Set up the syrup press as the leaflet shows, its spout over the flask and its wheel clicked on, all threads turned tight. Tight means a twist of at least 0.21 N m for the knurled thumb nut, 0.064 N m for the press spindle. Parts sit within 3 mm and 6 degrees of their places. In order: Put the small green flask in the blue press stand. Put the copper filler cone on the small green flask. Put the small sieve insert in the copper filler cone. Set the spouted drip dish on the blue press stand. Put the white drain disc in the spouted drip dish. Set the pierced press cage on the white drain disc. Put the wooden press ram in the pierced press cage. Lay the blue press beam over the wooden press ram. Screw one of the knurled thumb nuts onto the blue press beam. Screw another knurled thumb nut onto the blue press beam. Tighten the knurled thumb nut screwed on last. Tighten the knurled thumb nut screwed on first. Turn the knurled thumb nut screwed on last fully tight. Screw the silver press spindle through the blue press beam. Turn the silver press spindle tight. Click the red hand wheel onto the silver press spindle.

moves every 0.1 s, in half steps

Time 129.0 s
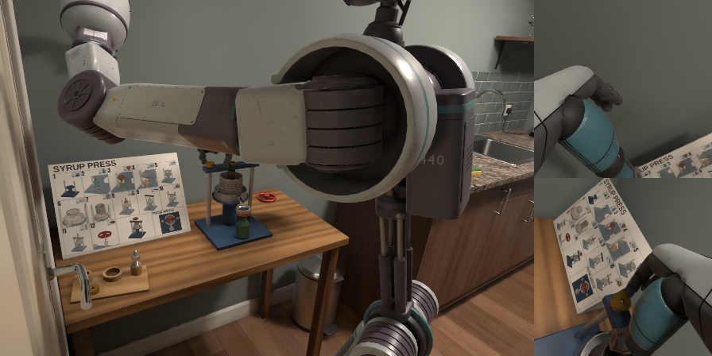C521 R466606549500600501402500520034t521523653i521601655m509554593e601577570 L383520534500600500556500417119t521514652i530370654m506370654e422540429

R548500507i499496500
R530498493i500495500
Ri501495500
R497502497
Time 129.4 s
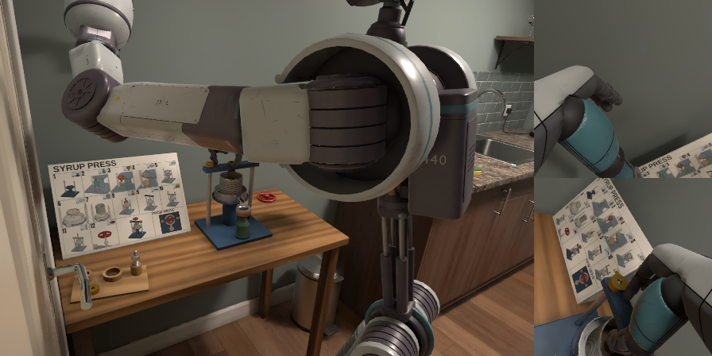C521 R473606549500600501402500521032t521523653i521595655m509554593e608574571 L385519534500600500556500417119t521514652i530370654m506370654e422540429

Ri500498500
Ri500499499
R501500494
R501498489
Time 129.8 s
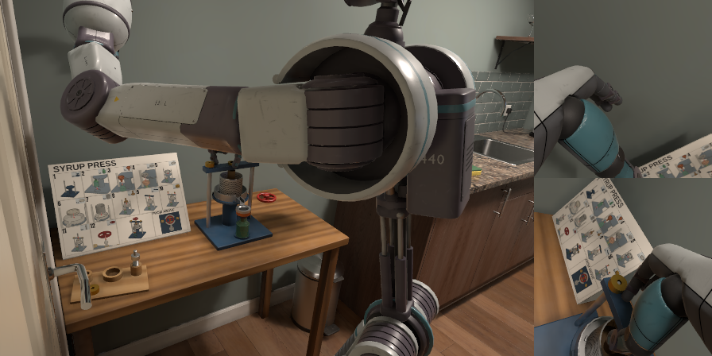C521 R473606550500600501402500522030t521523653i522593654m509554593e608574571 L384520535500600500556500417119t521514652i530370654m506370654e422540429

R501500486499498498500
R498502486
R497502484i500501501
R497500500500500500500
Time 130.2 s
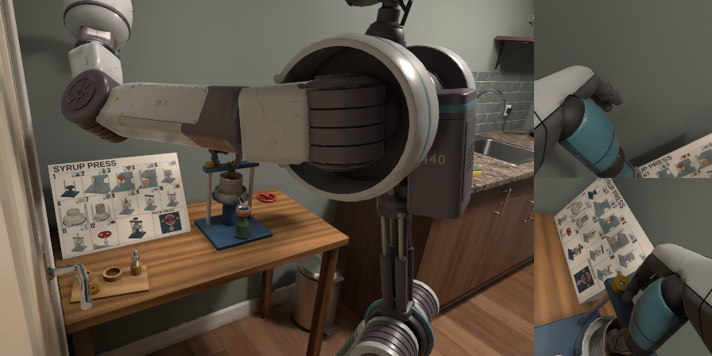C521 R474606548500600500402500522029t521523653i522590654m509554593e608574571 L385520535500600500556500417119t521514652i530370654m506370654e422540429

Ri499504501
R495502504i499505501
Ri499505501
Ri499506500
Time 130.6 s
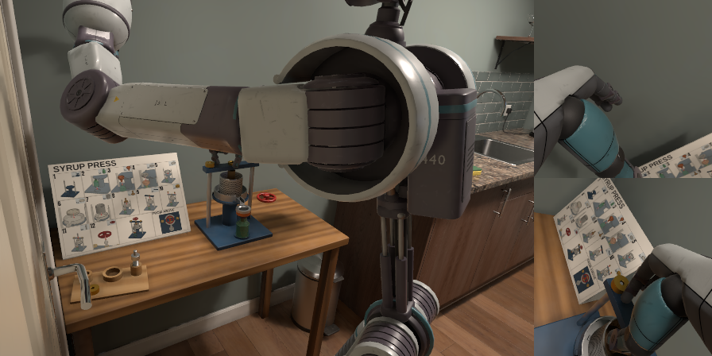C521 R474606548500600501402500522028t521523653i522590655m509554593e608574571 L384520534500600500556500417119t521514652i530370654m506370654e422540429

Ri499507500
Ri499507500
R495502497499498498500i499508500
R495502491i499509500
R495502488
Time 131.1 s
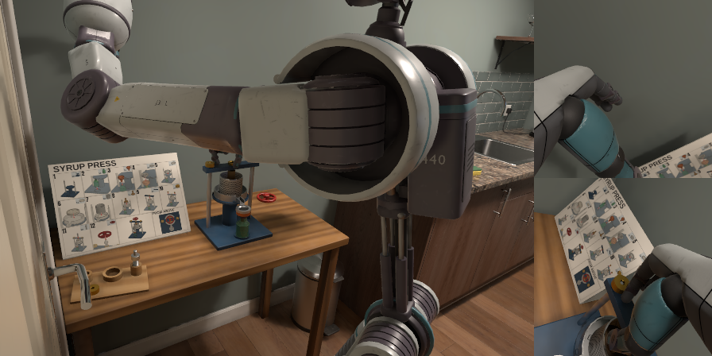C521 R474606548501600500402501522029t521523653i522591654m509554593e608574571 L385520534500600500556500417119t521514652i530370654m506370654e422540429

R497500500500500500500i499509501
R496502501500498500500i499509501
hold
hold
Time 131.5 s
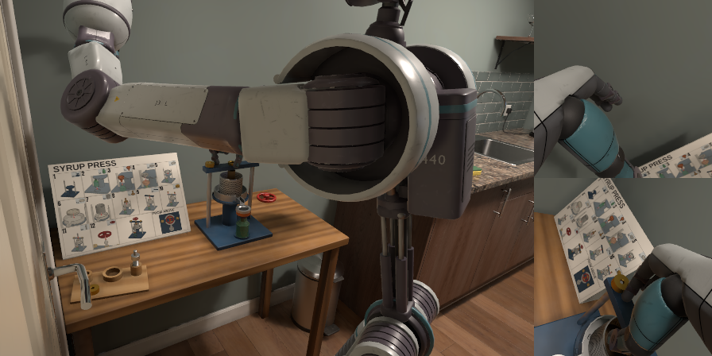C521 R474606548500600501402500522030t521523653i521593655m509554593e608574571 L384520534500600500556500417119t521514652i530370654m506370654e422540429

hold
hold
hold
R493502495497498500500
R492502491
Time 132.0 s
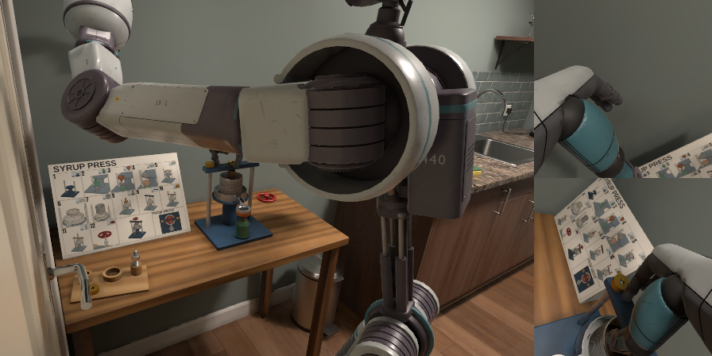C521 R474606548500600500402500522030t521523653i521593655m509554593e608574571 L385520534500600500556500417119t521514652i530370654m506370654e422540429

R493502485
R493502482
R496500501
Ri499508500
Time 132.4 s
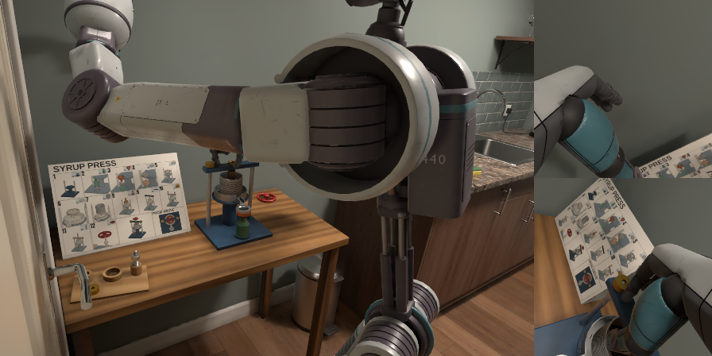C521 R474606547500600499402500522030t521523653i522592655m509554593e608574571 L385520535500600500556500417119t521514652i530370654m506370654e422540429

R494502505
hold
R496502498
hold
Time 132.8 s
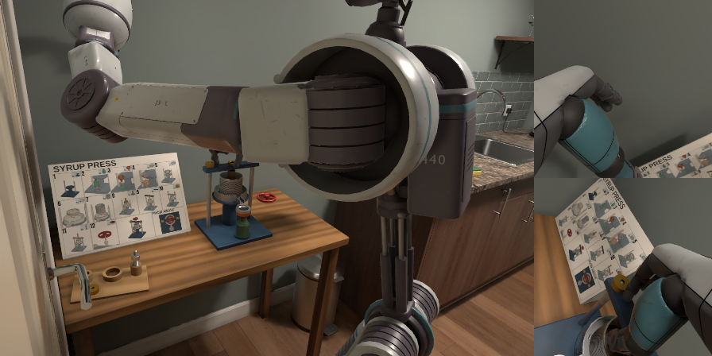C521 R474606548500600499402500521030t521523653i521593655m509554593e609573571 L384520534500600500556500417119t521514652i530370654m506370654e422540429

R495502497
R494502492502498499500
R494502487
R493502482
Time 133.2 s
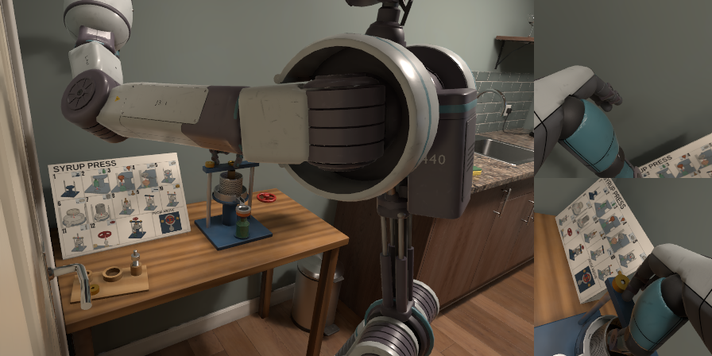C521 R474606547500600500402500521030t521523653i521594655m509554593e608574571 L385520534500600500556500417119t521514652i530370654m506370654e422540429

R496500501500500500500
R495502507500498500500
hold
hold
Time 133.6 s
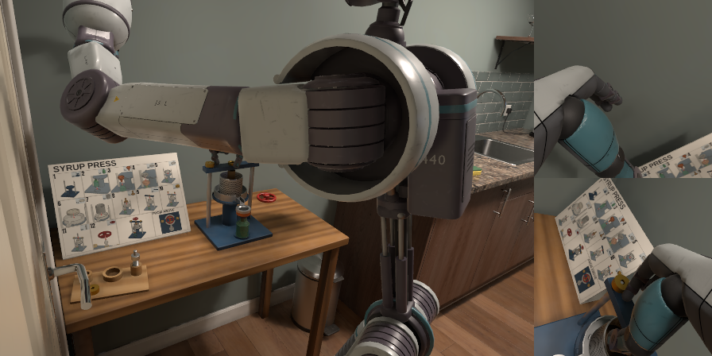C521 R474606548500600500402500521030t521523653i521594655m509554593e609574571 L384520534500600500556500417119t521514652i530370654m506370654e422540429

R496502498
Ri500506500
hold
R493504495
R494504490i500505500
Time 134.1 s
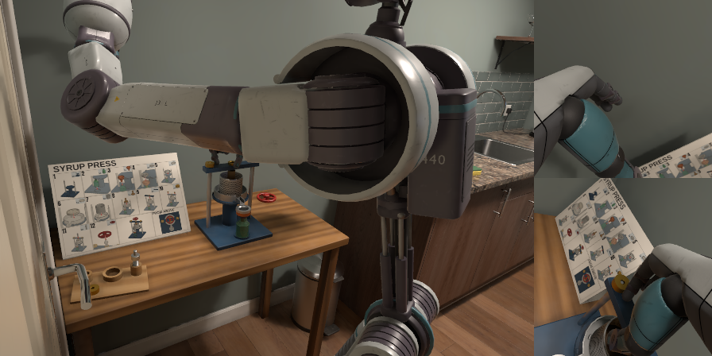C521 R474606548500600500402500521030t521523653i521593654m509554593e609574571 L384520534500600500556500417119t521514652i530370654m506370654e422540429

R493504485
R492504481499498498500
R497500500500500500500
R495502504499498498500
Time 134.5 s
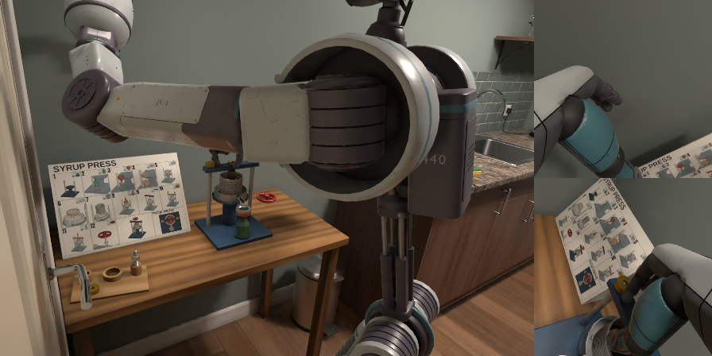C521 R474606546500600500402500522029t521523653i522591654m509554593e608574571 L385520534500600500556500417119t521514652i530370654m506370654e422540429

Ri499508501
Ri499508501
hold
hold
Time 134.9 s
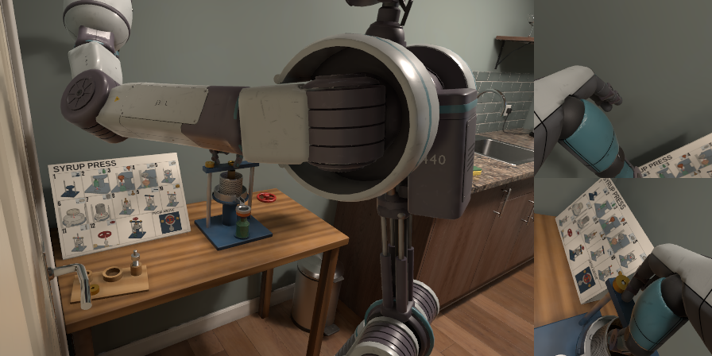C521 R474606547500600500402500522030t521523653i522593655m509554593e608574571 L385520534500600500556500417119t521514652i530370654m506370654e422540429

R494504499
R492506496
R492506491500498497500i499508500
R493506488
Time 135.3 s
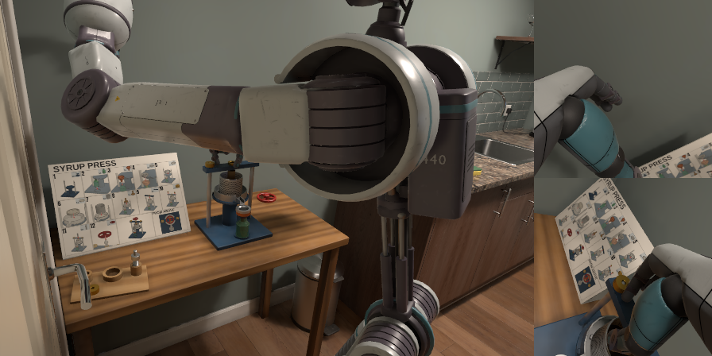C521 R474606547500600500402500522030t521523653i522592655m509554593e608574571 L385520534500600500556500417119t521514652i530370654m506370654e422540429

R497500500500500500500i499509500
R497504503500498500500
hold
hold
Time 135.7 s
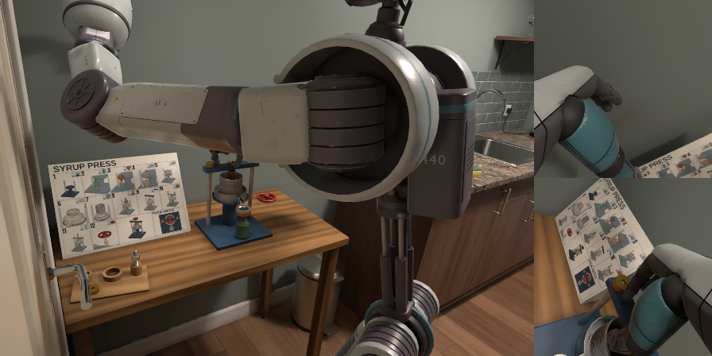C521 R474606547500600501402500521030t521523653i521593654m509554593e609574571 L384520534500600500556500417119t521514652i530370654m506370654e422540429

Ri499508501
hold
hold
R493506495500498497500
R492506491
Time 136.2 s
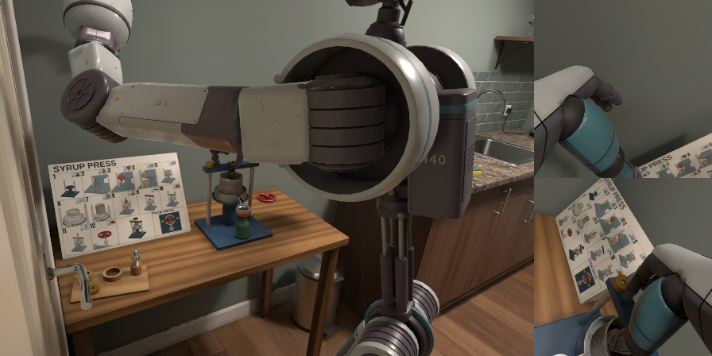C521 R475606547500600501402500521031t521523653i521594655m509554593e609574571 L385520534500600500556500417119t521514652i530370654m506370654e422540429

R493506488497498497500i500507500
R493506482
R496502501500498500500
hold
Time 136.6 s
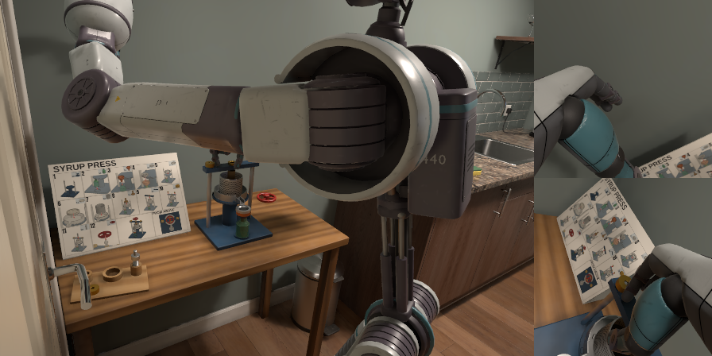C521 R475606546500600500402500521030t521523653i522592655m509554593e608574571 L385520534500600500556500417119t521514652i530370654m506370654e422540429

Ri499508500
R496502501
hold
Ri499508500
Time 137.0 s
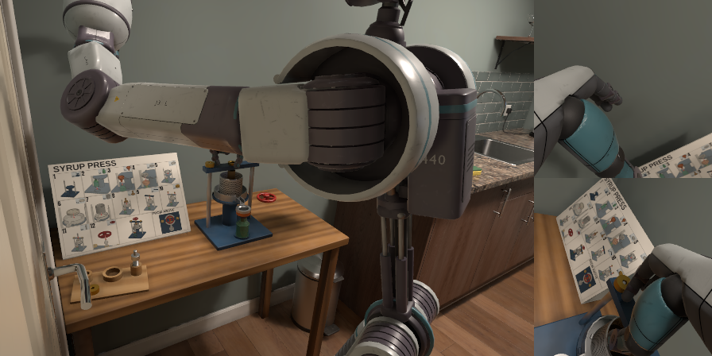C521 R475606547500600501402500521030t521523653i522593654m509554593e609574571 L384520534500600500556500417119t521514652i530370654m506370654e422540429

hold
R496504498499498498500
R492506484497498497500
R483506467
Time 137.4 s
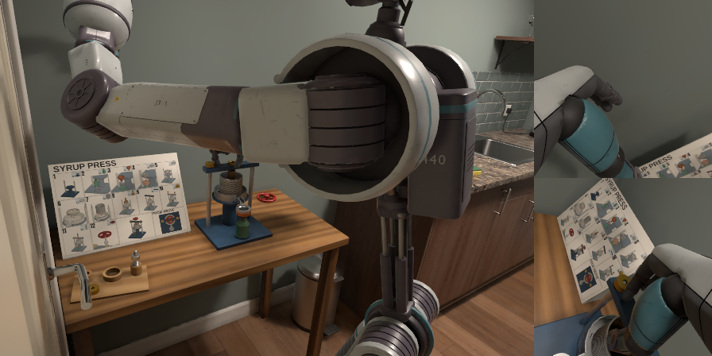C521 R475606546500600500402500521030t521523653i522593654m509554593e608574571 L385520534500600500556500417119t521514652i530370654m506370654e422540429

R471506459i499508501
R459506467
R452506486i499512501
R451506507i498514501
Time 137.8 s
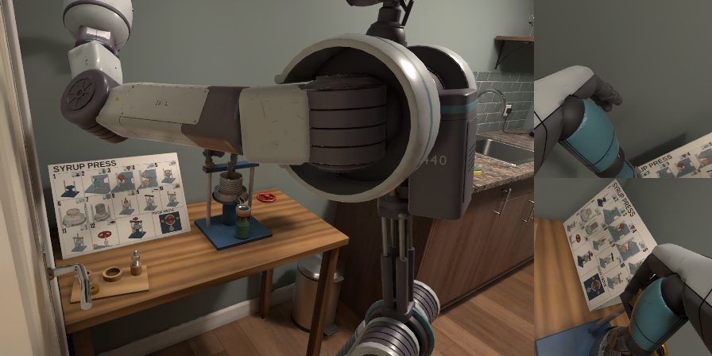C521 R470606539501600500402501520029t521523653i522590655m509554593e600579570 L385520534500600500556500417119t521514652i530370654m506370654e422540429

R463504528
R478500539i499501500
R497498544i501493500
R509498539i501492499
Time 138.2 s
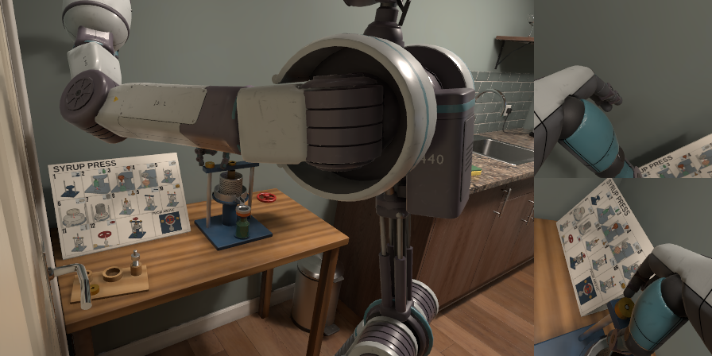C521 R463607546502600499402502520034t521523653i521600655m509554593e596579570 L384520534500600500556500417119t521514652i530370654m506370654e422540429

R511500525i501494499
Ri500497500
Ri500498500
Ri500497500
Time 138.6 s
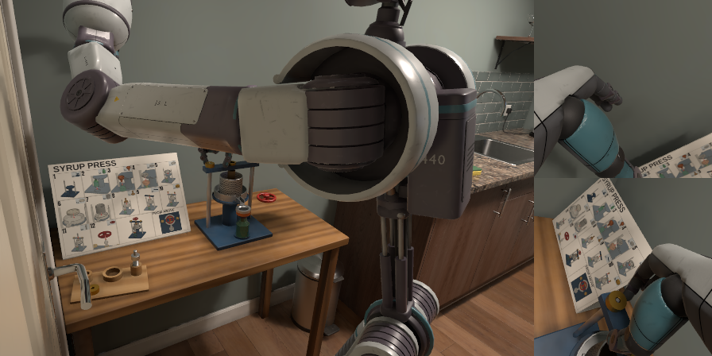C521 R464607549501600499402501520031t521523653i521594655m509554593e598578570 L384520534500600500556500417119t521514652i530370654m506370654e422540429

R503500500
R507498502
R510498502501502502500
R511500504
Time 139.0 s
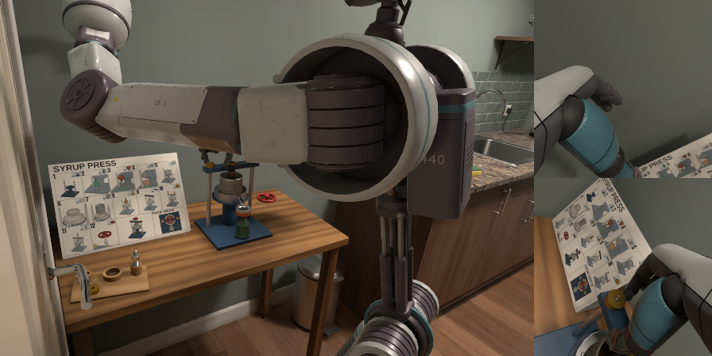C521 R465606550501600500402501521031t521523653i521594655m509554593e599577570 L384520534500600500556500417119t521514652i530370654m506370654e422540429

R513500503501502502500i500497500
R513498503
R513498503
R513500503
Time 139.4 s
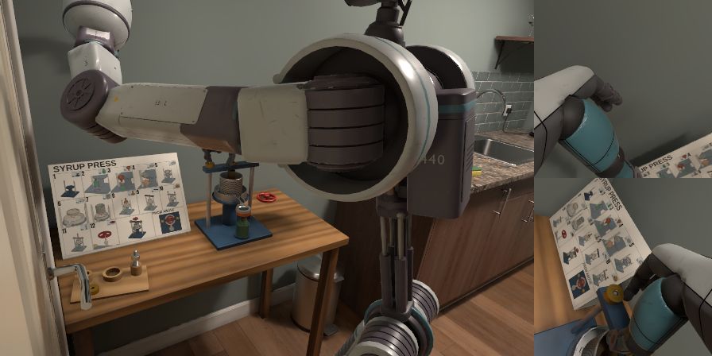C521 R468606551500600500402500522031t521523653i521594655m509554593e602576570 L384520534500600500556500417119t521514652i530370654m506370654e422540429

R513500500i501496499
R512500498
R512500498
R510500497
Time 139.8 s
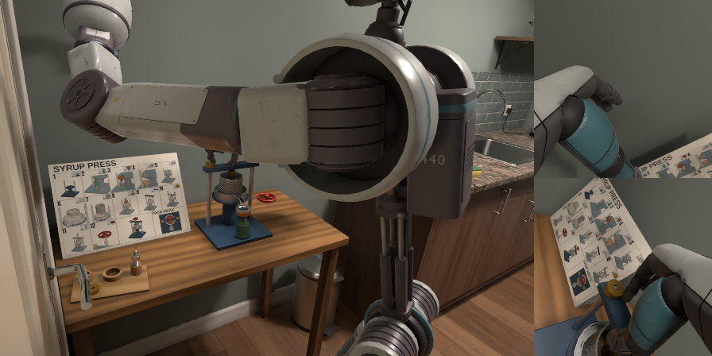C521 R470606551500600500402500522029t521523653i522591654m509554593e605576570 L384520534500600500556500417119t521514652i530370654m506370654e422540429

R510500494i499500500
R510500494i500501500
R510500494
R509500492i500501501
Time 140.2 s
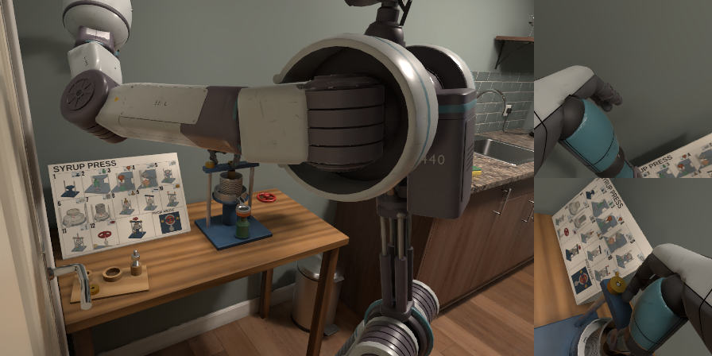C521 R472606550500600500402500522029t521523653i522592654m509554593e607575570 L384520534500600500556500417119t521514652i530370654m506370654e422540429

R508500491
R507502489i499501500
R505502488
R504502486
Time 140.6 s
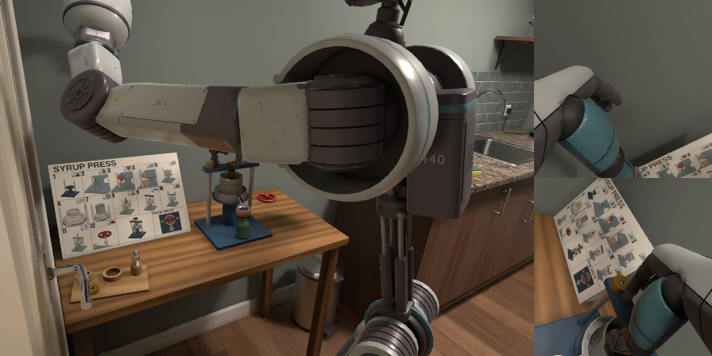C521 R474606548500600501402500522030t521523653i521593655m509554593e608575570 L384520534500600500556500417119t521514652i530370654m506370654e422540429

R501502486
R500502484
R500500484
R497500484
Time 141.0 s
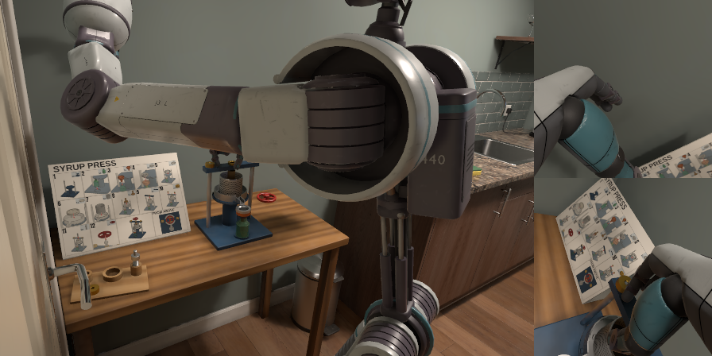C521 R475606545500600501402500522030t521523653i522592654m509554593e608575570 L384520534500600500556500417119t521514652i530370654m506370654e422540429

R496502485i500502501
R494502487
R494502490
R492500491i499504500
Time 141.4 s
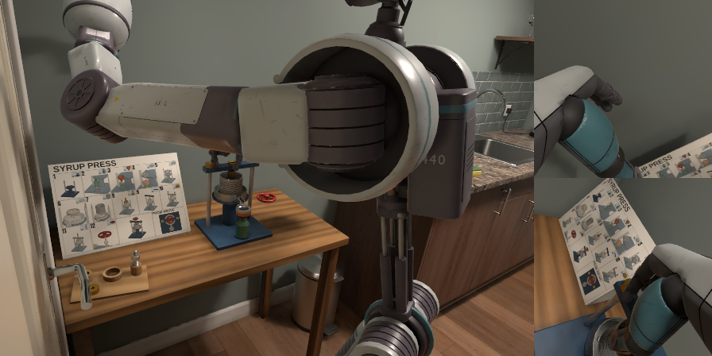C521 R474606542500600500402500522029t521523653i522591655m509554593e607576570 L384520534500600500556500417119t521514652i530370654m506370654e422540429

R491500489
R489502491i499505500
R488502492
R488502492i499506500
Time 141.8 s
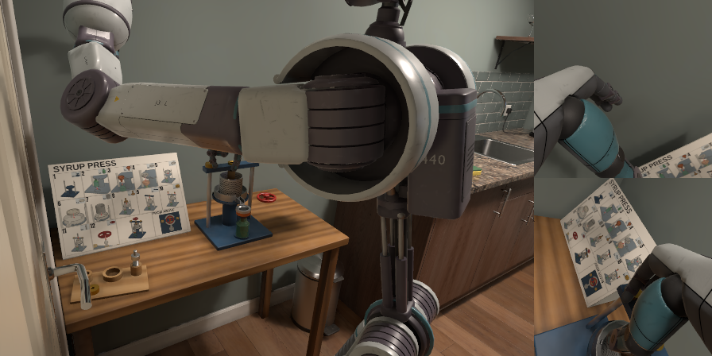C521 R473606541500600500402500522029t521523653i522591655m509554593e605578570 L384520534500600500556500417119t521514652i530370654m506370654e422540429

R486500493e484500503
R486500496
R486500499i499507500
R484500500
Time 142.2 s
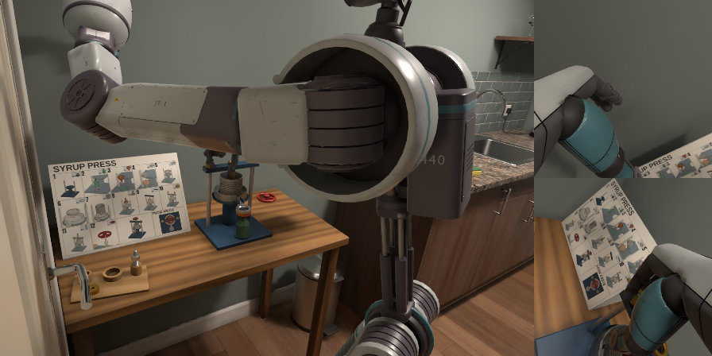C521 R470606539500600500402500521029t521523653i522591654m509554593e602578570 L384520534500600500556500417119t521514652i530370654m506370654e422540429

R486500502
R485500504i499507500
R487500506
R487500506i499504500
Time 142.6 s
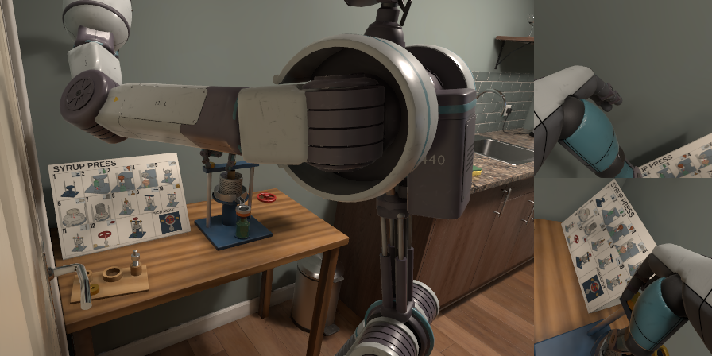C521 R468606539500600500402500521031t521523653i522595654m509554593e599579570 L384520534500600500556500417119t521514652i530370654m506370654e422540429

R486500509
R488500510
R489500512i498501501
R492500509
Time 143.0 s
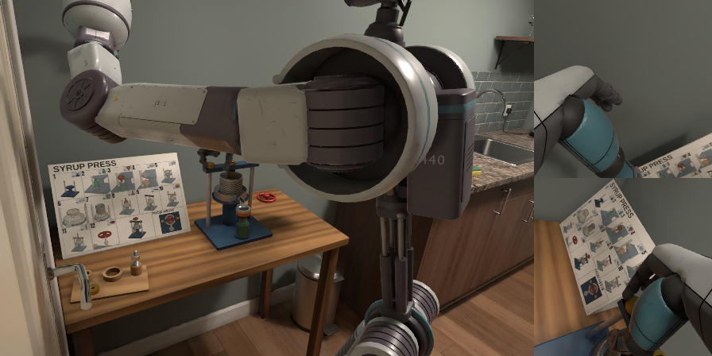C521 R466606540500600500402500521032t521523653i522596655m509554593e597579569 L384520534500600500556500417119t521514652i530370654m506370654e422540429

R495500507i499500500
Ri499499500
Ri499498500
hold
R499500506i499497499
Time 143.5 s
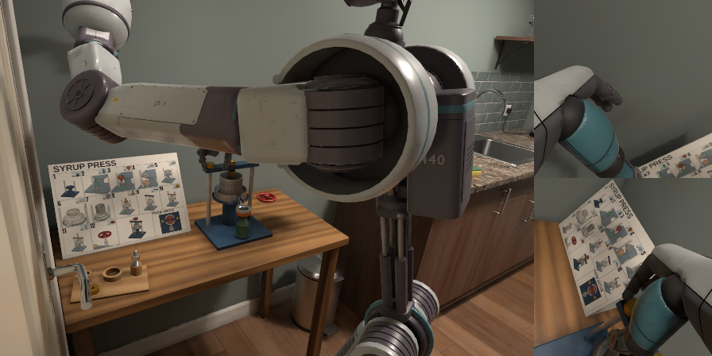C521 R465606540500600500402500521032t521523653i521596655m509554593e597579569 L384520534500600500556500417119t521514652i530370654m506370654e422540429

R499498511500502500500i500497499
R497498515
R497498518i499497499
R497498518
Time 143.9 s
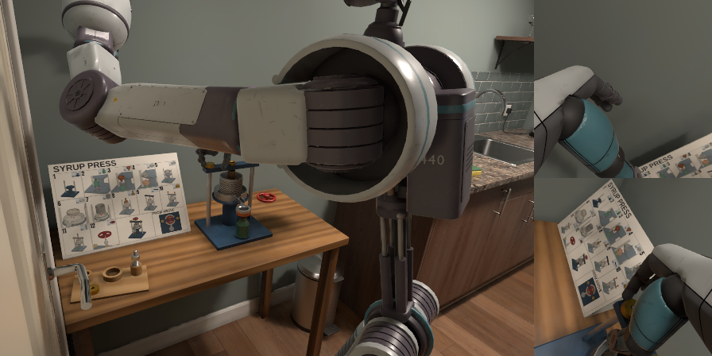C521 R464606542500600500402500521031t521523653i522595655m509554593e596579570 L384520534500600500556500417119t521514652i530370654m506370654e422540429

R498498520
R500498518
R503498519i499495500
R504500517i500494500
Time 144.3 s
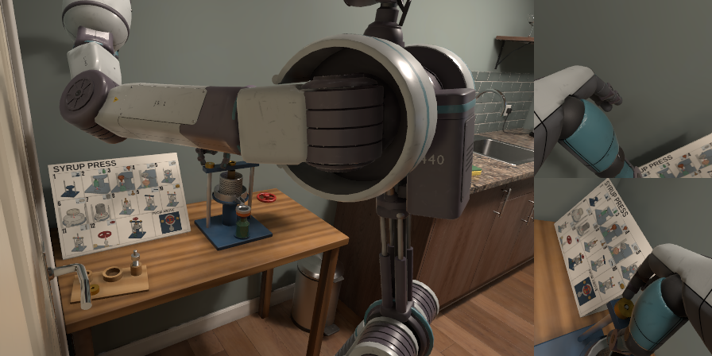C521 R463606545500600500402500521032t521523653i521597655m509554593e596579570 L384520534500600500556500417119t521514652i530370654m506370654e422540429

R504500515500502500500i500493500
R506500513i500492499
R506500513i500492499
R509500514i500491499
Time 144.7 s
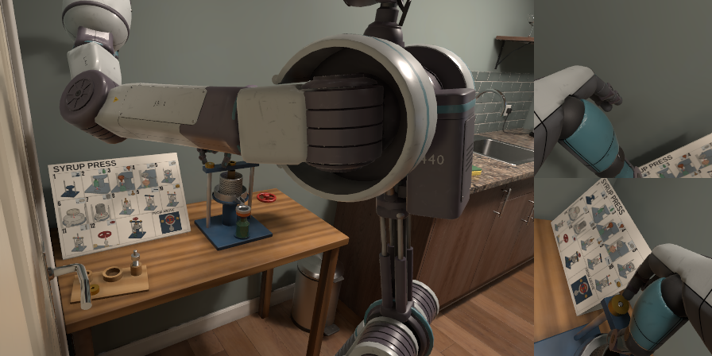C521 R464606547500600500402500522031t521523653i521595655m509554593e598578570 L384520534500600500556500417119t521514652i530370654m506370654e422540429

R509500511
R511500509i500492499
R512500508i500492499
R512500508
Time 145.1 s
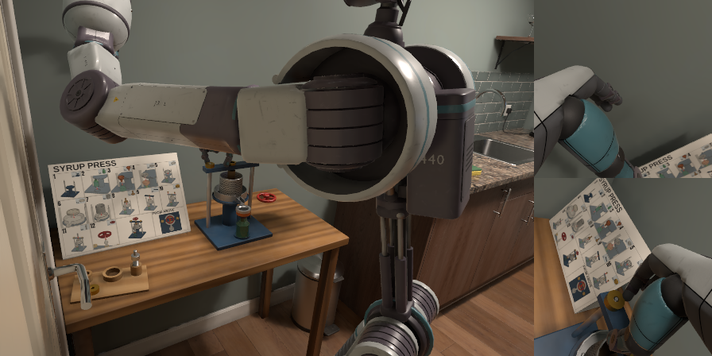C521 R466606550500600500402500522030t521523653i521593655m509554593e600577570 L384520534500600500556500417119t521514652i530370654m506370654e422540429

R514500507
R514500504
R513500503
R513500503
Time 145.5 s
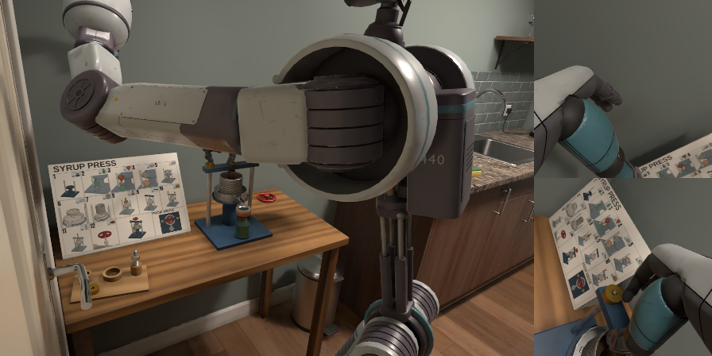C521 R468606551500600500402500522029t521523653i522591654m509554593e602576571 L384520534500600500556500417119t521514652i530370654m506370654e422540429

R513500500
R514500498i499497500
R513500497i499500500
R512500495i499503500
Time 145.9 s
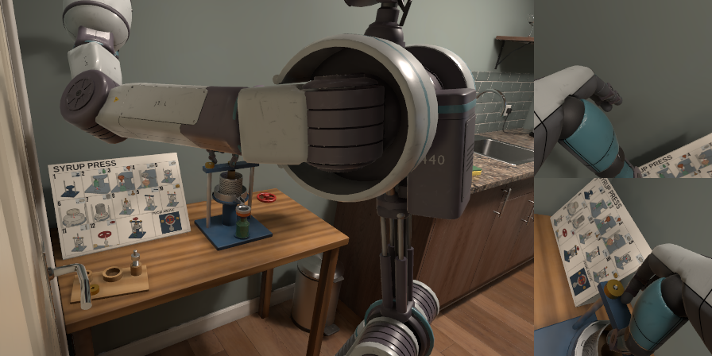C521 R471606550500600500402500522028t521523653i522588654m509554593e605575571 L384520534500600500556500417119t521514652i530370654m506370654e422540429

R509500495i499505500
R507500496
Ri500503500
hold
R500500500i500502501
hold
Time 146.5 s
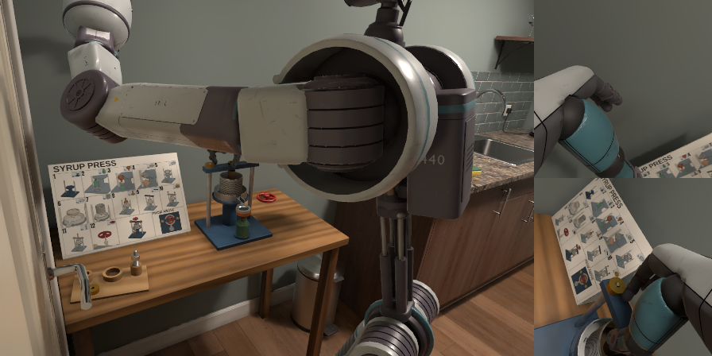C521 R472606550500600500402500522030t521523653i522594655m509554593e607575571 L384520534500600500556500417119t521514652i530370654m506370654e422540429

R500490500t500503500i500498500
R500470500
R491458489t501507499i501493499m500500498
R475462466t500510499i501490499m500499496
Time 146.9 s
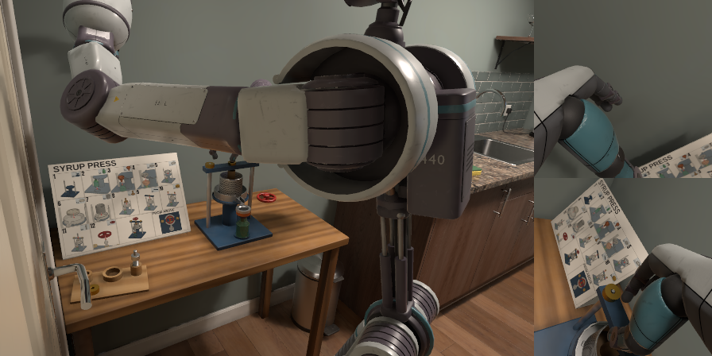C521 R471600548500600500402500522023t522528653i522589654m509554591e605574571 L384520534500600500556500417119t521514652i530370654m506370654e422540429

R456478441t500499500i500501500m500500501
R439494423i499503501e409528490
R431510414
R428520411i500501500
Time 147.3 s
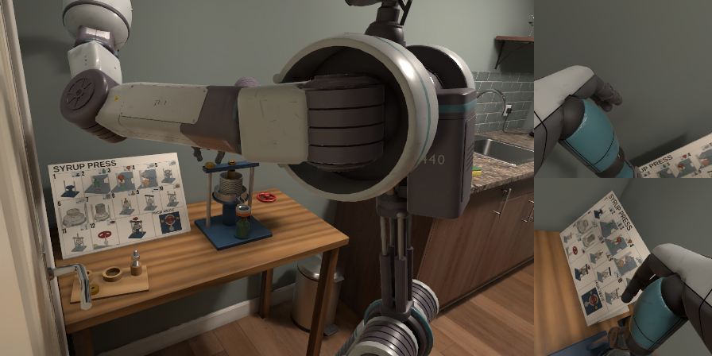C521 R459599533500600500402500522026t522526653i522590655m509554593e588579570 L384520534500600500556500417119t521514652i530370654m506370654e422540429

R433530410
R434532412
R433536413
R434538415e413534458
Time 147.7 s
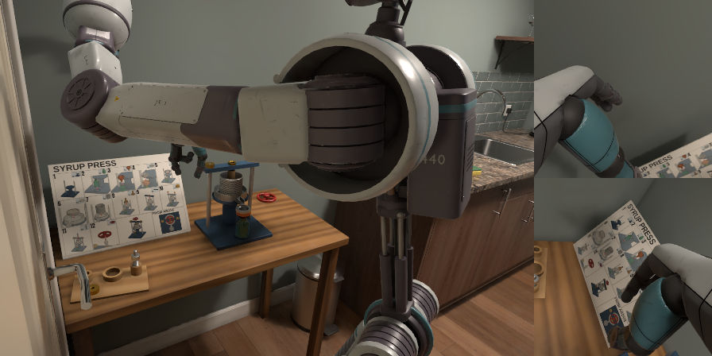C521 R445607515501600500402501522026t522526653i522590655m509554593e568588562 L384520534500600500556500417119t521514652i530370654m506370654e422540429

R434540415e417532457
R434542417e421530452
R434544417e424532446
R434544417e427530444
